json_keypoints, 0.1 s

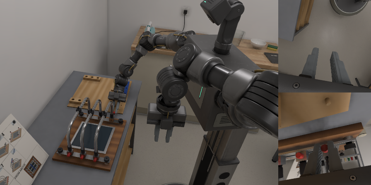R 435 -370 48, 27 73 -63, -94 35 0, 13. L 350 289 487, 0 0 -100, -97 24 0, 24. Base. Camera 561 814 1054, -18 -79 -58, -98 18 7
{"right": {"points": [402.4, -457.6, 124.1, 450.2, -376.2, 48.2, 418.8, -364.6, 48.2]}, "left": {"points": [350.0, 288.9, 607.4, 328.6, 294.1, 487.4, 371.6, 283.7, 487.4]}, "base": [0.0, 0.0, 0.000]}

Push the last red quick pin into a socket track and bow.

{"right": {"points": [402.4, -455.4, 124.0, 444.1, -371.8, 48.0, 425.0, -364.7, 48.0]}, "left": {"points": [350.3, 289.0, 607.3, 328.9, 294.3, 487.3, 371.9, 283.9, 487.3]}, "base": [0.1, 0.0, 0.000]}
